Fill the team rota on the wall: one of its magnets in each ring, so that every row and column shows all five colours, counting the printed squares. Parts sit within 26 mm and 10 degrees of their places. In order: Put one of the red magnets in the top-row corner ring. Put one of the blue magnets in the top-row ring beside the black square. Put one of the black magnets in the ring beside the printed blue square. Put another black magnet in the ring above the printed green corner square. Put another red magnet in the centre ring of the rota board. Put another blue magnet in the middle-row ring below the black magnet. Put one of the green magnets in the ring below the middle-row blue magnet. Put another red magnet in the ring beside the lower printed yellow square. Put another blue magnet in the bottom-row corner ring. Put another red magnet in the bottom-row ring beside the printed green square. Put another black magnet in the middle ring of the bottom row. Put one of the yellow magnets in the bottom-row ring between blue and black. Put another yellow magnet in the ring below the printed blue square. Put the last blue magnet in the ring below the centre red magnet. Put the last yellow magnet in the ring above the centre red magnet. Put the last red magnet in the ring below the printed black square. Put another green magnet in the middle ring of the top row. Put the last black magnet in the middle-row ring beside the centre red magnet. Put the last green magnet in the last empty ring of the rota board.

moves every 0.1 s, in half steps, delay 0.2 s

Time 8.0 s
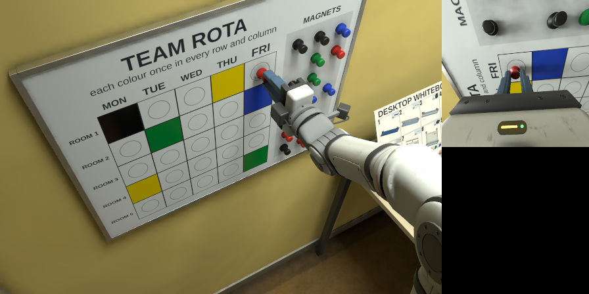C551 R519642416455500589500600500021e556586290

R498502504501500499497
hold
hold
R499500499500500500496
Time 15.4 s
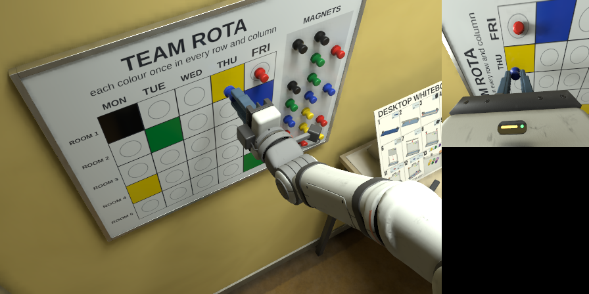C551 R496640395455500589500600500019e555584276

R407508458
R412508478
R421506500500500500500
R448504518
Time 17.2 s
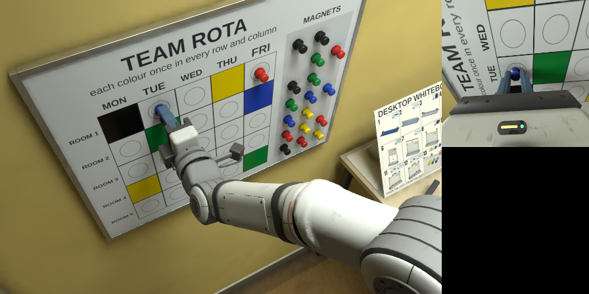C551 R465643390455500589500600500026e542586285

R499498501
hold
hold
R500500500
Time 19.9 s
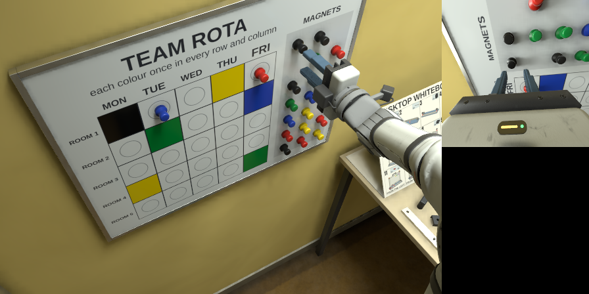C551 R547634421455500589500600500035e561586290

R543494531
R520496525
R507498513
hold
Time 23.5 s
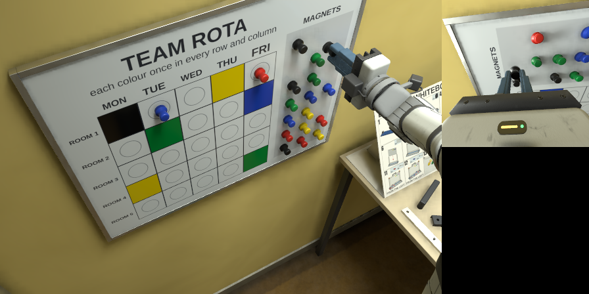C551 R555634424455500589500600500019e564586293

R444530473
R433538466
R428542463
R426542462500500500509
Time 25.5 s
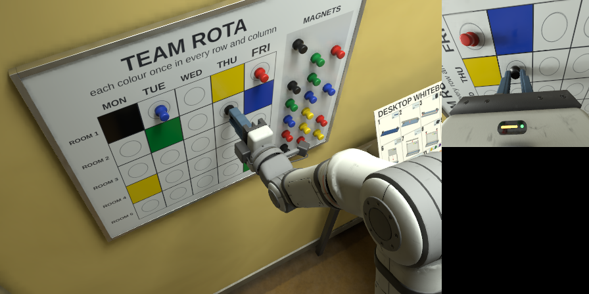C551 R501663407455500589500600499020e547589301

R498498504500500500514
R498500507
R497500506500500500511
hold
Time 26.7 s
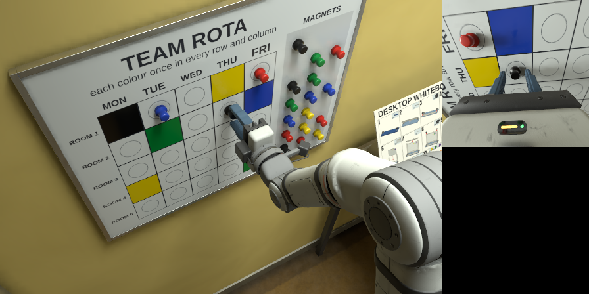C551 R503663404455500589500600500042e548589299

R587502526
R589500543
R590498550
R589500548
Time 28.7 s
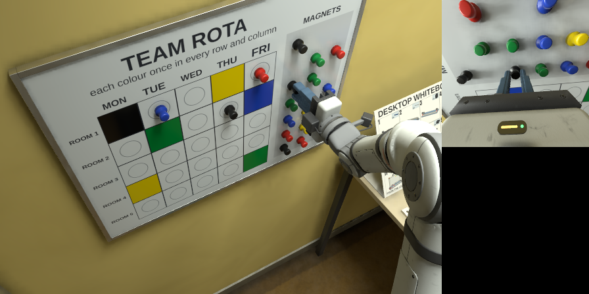C551 R539663427455501589500600499019e562593312

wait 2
R500500500
R506500489
R512500475
R518502458
R519506453
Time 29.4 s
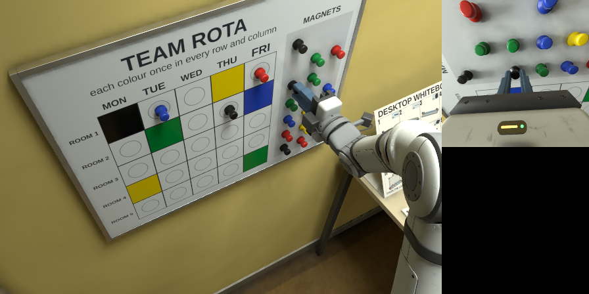C551 R540663424455501589500600499019e562593311

R510508469
R502502490
R500500500
hold
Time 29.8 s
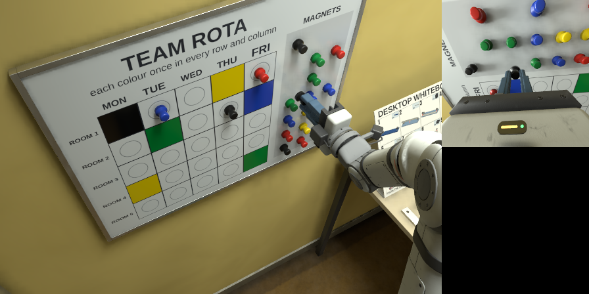C551 R543664418455500589500600500019e563591308

hold
hold
R501500501
hold
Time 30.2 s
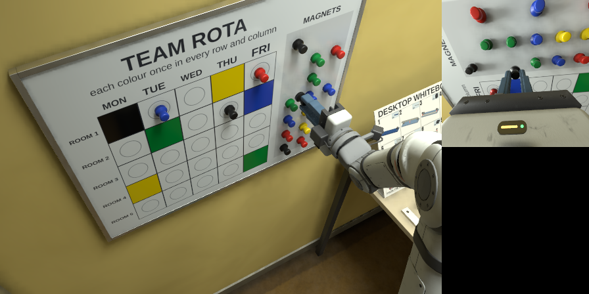C551 R543664418455500589500600500019e563591308

hold
hold
R490520495500500500509
R479542489
R465562486
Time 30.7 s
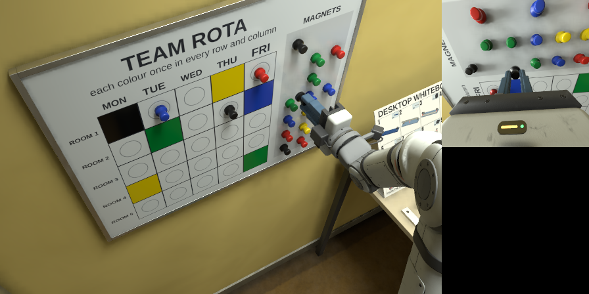C551 R543665418455500589500600500019e563592309

R458576482
R455582479
R455584479500500500509
R455582481
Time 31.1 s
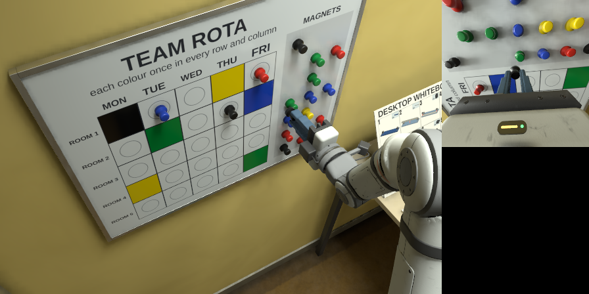C551 R535679414455500589500600500019e560598321

R455578484
R455570498
R454558515
R465534524
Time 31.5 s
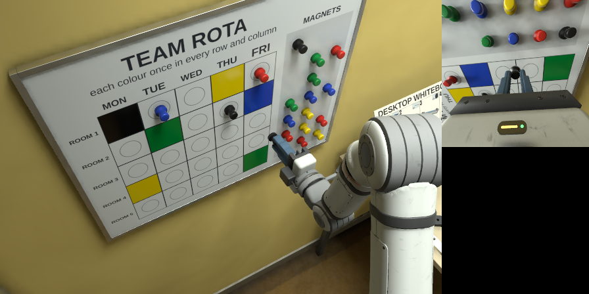C551 R524699411455500589500600500020e553609335

R479510525
R492498518
R497498511
hold
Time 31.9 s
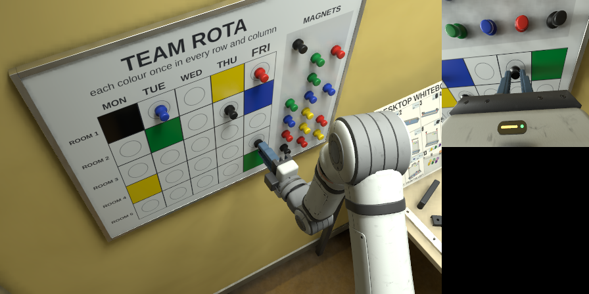C551 R518703416455500589500600500020e549613340

hold
R497500508500500500510
R497500508500500500513
R495500510
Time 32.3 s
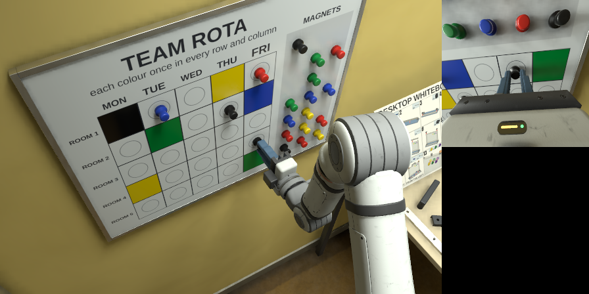C551 R518703416455500589500600500020e548613340

R495500510500500500521
hold
R500498500
hold
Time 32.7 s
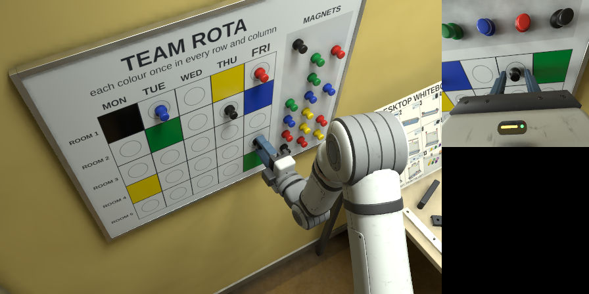C551 R518703418455500589500600500042e548614340

hold
hold
R515500478
R533500462
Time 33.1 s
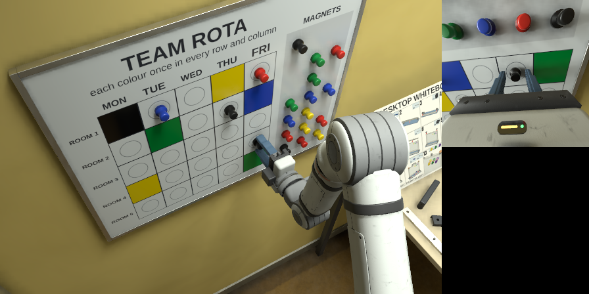C551 R518703418455500589500600500042e548614340

R556502472
R577506497500500500493
R587512523
R588510541
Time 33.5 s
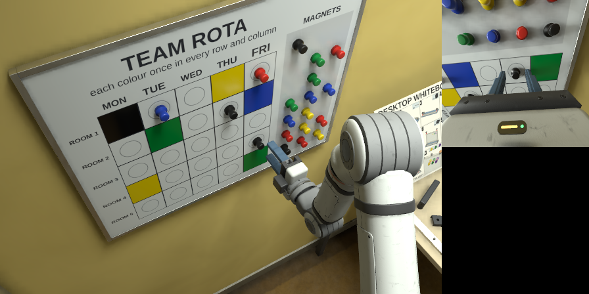C551 R531704414455501589500600499041e556613340

R587510547
R587512547
R587512547
R586512548
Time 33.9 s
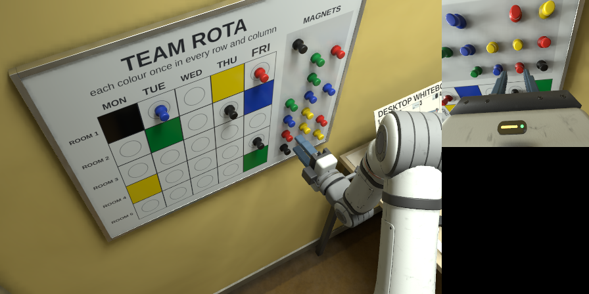C551 R551707424455501589500600500035e571617343

R578510542
R567508536
R544504530
R520500525
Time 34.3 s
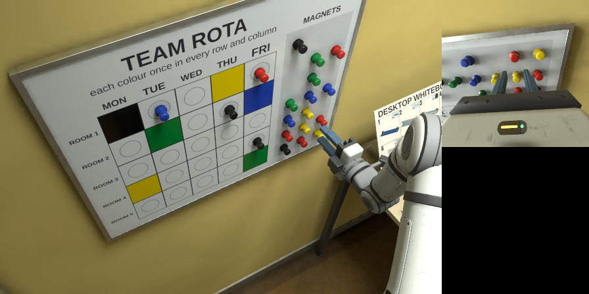C551 R565709432455500589500600500035e582623345

R507500513
R500500503
hold
hold
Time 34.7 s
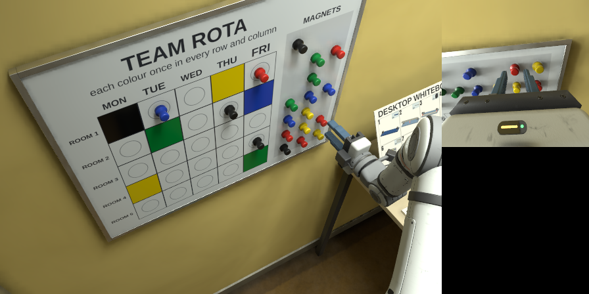C551 R568709435455501589500600500035e583624346

hold
hold
R491496517
R483494529
R485498525
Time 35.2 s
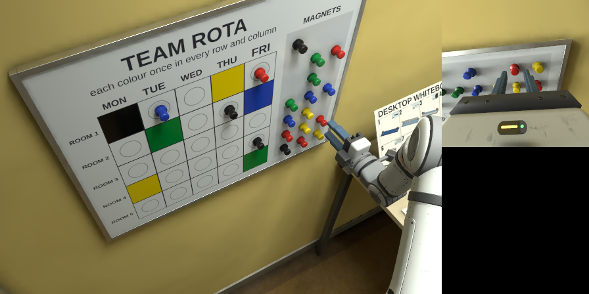C551 R567709436455500589500600500035e582624346

R492500512501500501465
R497498506
R498498504
R499500501
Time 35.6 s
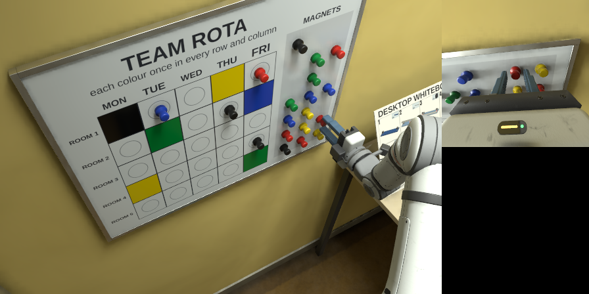C551 R565708440455500589500600500035e581625347

hold
hold
hold
hold
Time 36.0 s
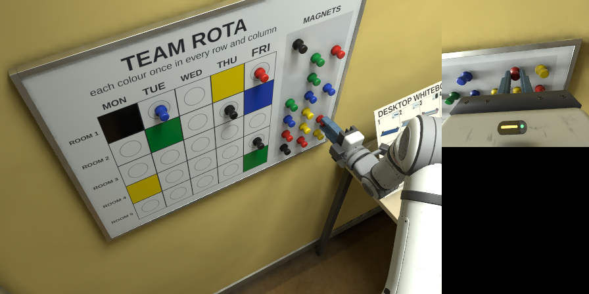C551 R565709441455500589500600500019e581626348

R500498497
R506498486
R512498472500500500500
R517496457
R513496452
R508496468
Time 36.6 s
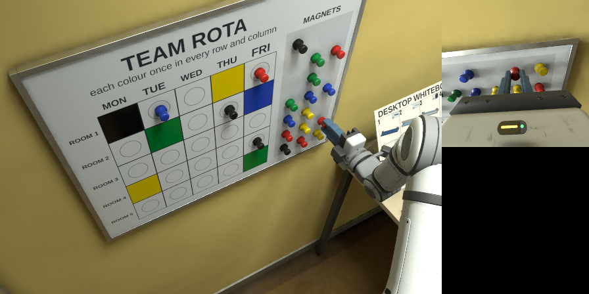C551 R567708435455500589500600500019e582624346

hold
R500500500
hold
R496498498500500500509
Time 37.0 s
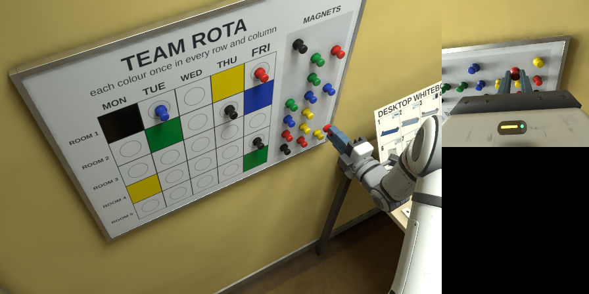C551 R568708431455500589500600500019e584622344

R479492489
R455486479
R432480465
R417474457
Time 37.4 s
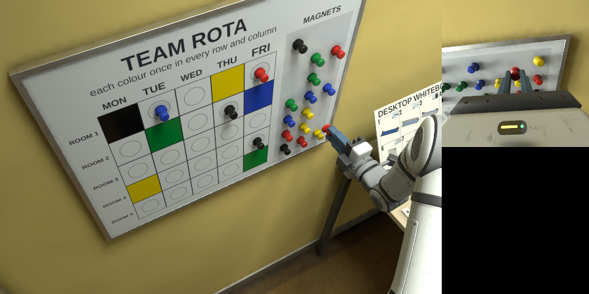C551 R565707429455500589500600500019e581620343

R411472454500500500509
R410472453
R410472453
R408470454
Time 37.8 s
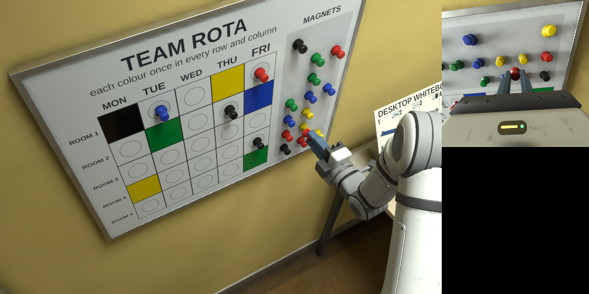C551 R547701420455500590500600500019e568612338

R408470454
R411472454
R411472454
R411472454
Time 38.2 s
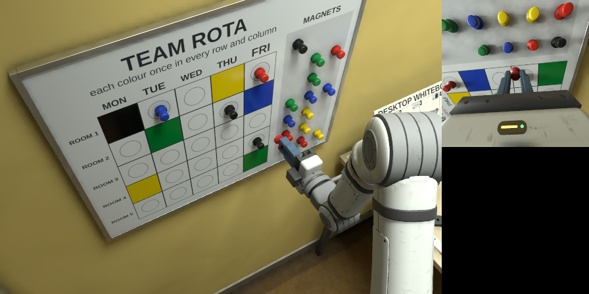C551 R527695410455500590500600500019e553605331

R410472453
R411472454
R412472456
R414474460
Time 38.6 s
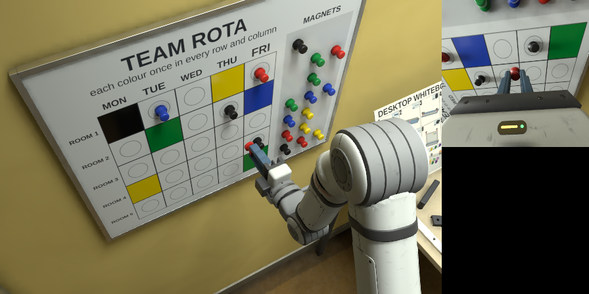C551 R505688399455500590499600500019e540600321

R417478479
R425482502
R448490518
R475496523
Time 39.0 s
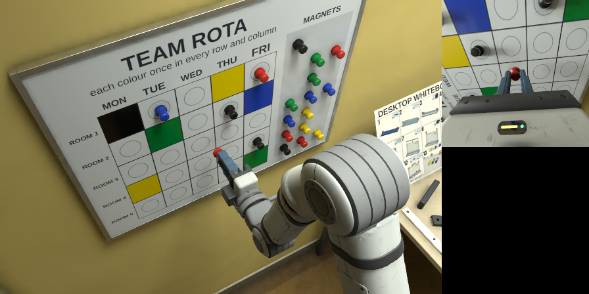C551 R489684394455500589499600500019e532597312

R492498518
R497500511501500499500
hold
R499500501
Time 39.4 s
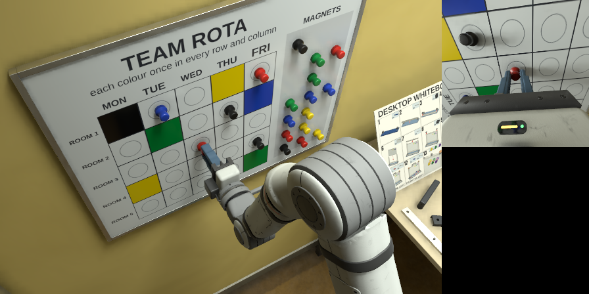C551 R483683398455500589499600500019e530599314

R500500500499500499509
R499500499499500499500
R499500499500500500497
hold
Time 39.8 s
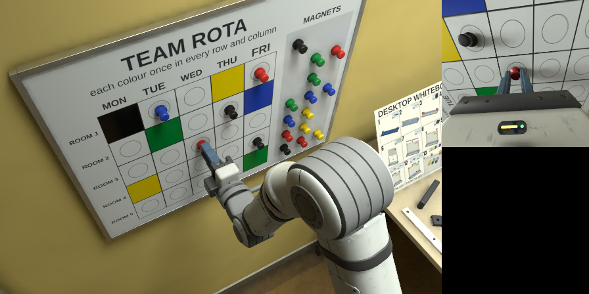C551 R483683399455500589500600500019e530598313

hold
R501500499500500500509
hold
hold
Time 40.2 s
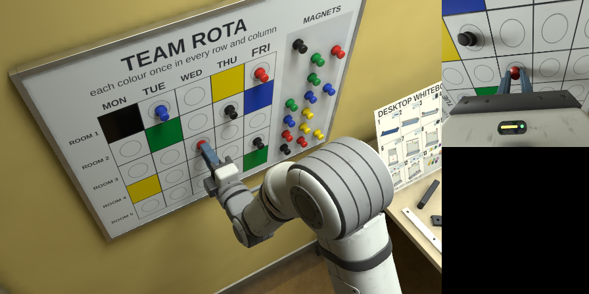C551 R483683398455500589500600500019e530599314

hold
R500498503500500500510
R498498504500500500514
R497500506
R497500506500500500509
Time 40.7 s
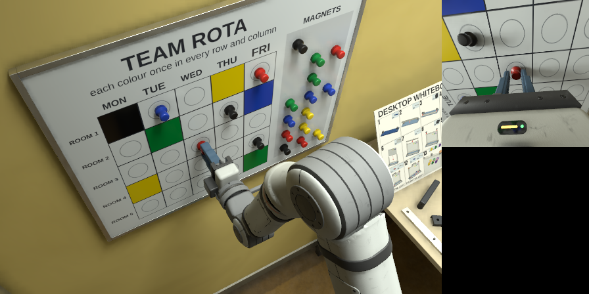C551 R483683399455500589500600500033e530599314

hold
R499500501
R499500501
hold
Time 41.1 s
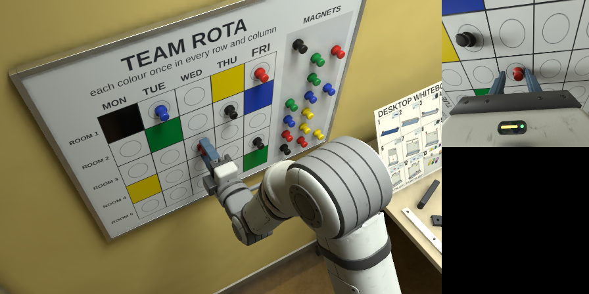C551 R482683400455500589500600500043e530599314

hold
hold
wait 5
R515504478
R534508460
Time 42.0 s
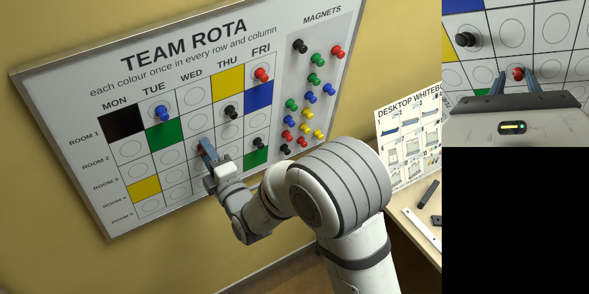C551 R482683400455500589500600500043e530599314

R558504471
R577498497500500500492
R588494524
R590492541
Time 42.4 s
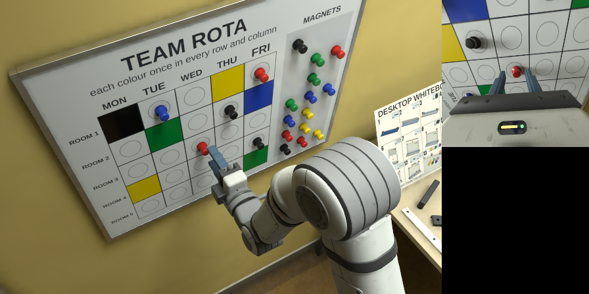C551 R494684395455500589500600500043e535597314

R592492549
R593490550
R592490549
R592490549
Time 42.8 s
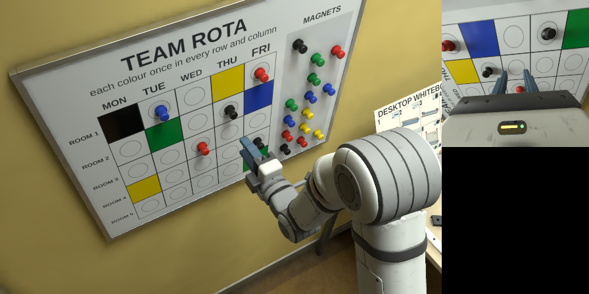C551 R511682403455500589500600500035e548596317

R590492550
R590492550
R592490549
R590490547
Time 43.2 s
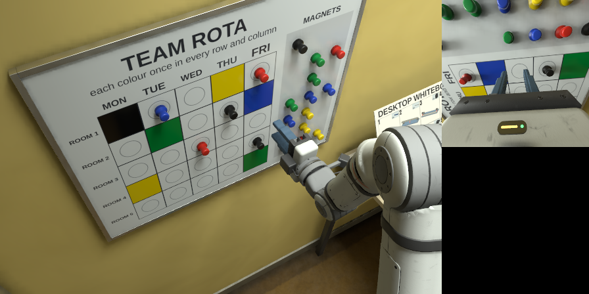C551 R534680415455500589500600500035e560598320

R582492544
R569494539
R544494530
R520498522
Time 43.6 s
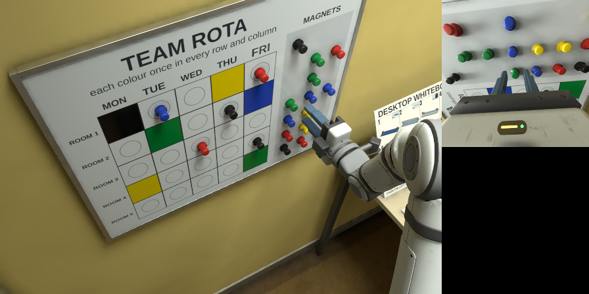C551 R550679424455500589500600500035e569600323

R507500513
hold
hold
hold
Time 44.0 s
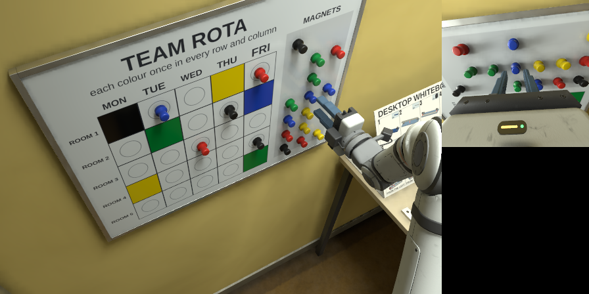C551 R555678428455500589500600500035e571601325

hold
hold
R490498515
R481498529
R483500526
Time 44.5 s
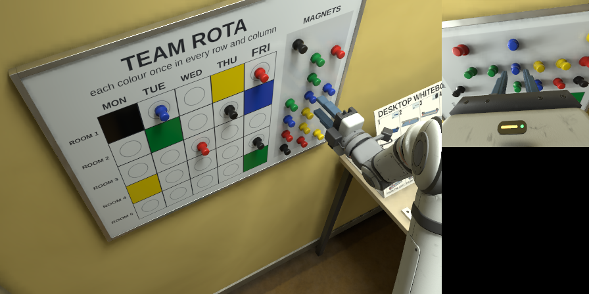C551 R554678429455500589500600500035e570601325

R491500514500500500465
R497498506
hold
hold
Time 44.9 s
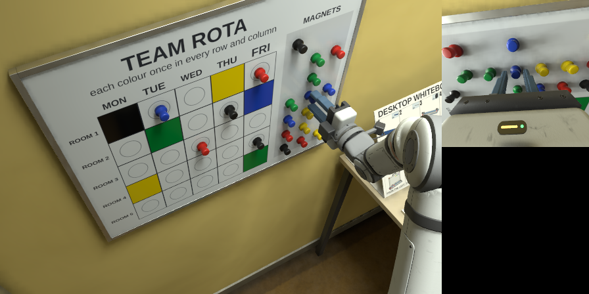C551 R552678433455500589500600500025e569603327

hold
hold
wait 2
R501498499
R506498489
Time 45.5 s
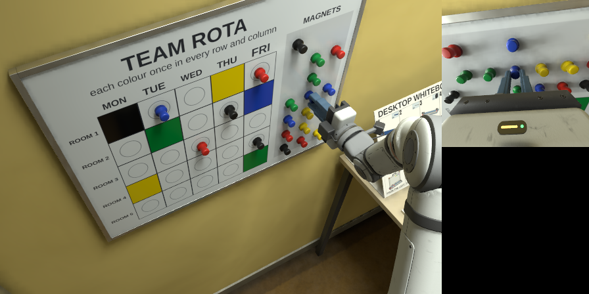C551 R552678433455500589500600500019e569603327

R511498474
R516500455
R513502450
R508502468
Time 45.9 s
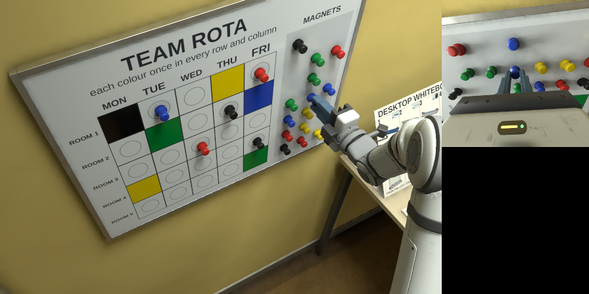C551 R554678428455500590500600500019e570601325

hold
R500500500
hold
R494500497500500500509
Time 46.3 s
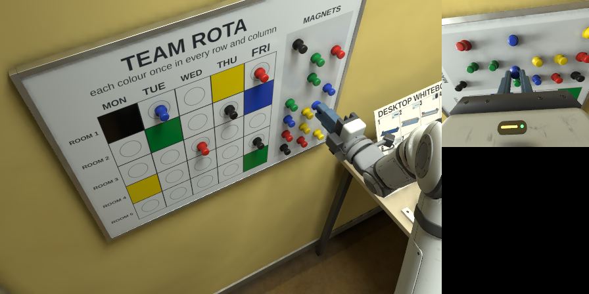C551 R555678424455500589500600500019e571600323

R479502489
R458504479
R435504468
R419506460
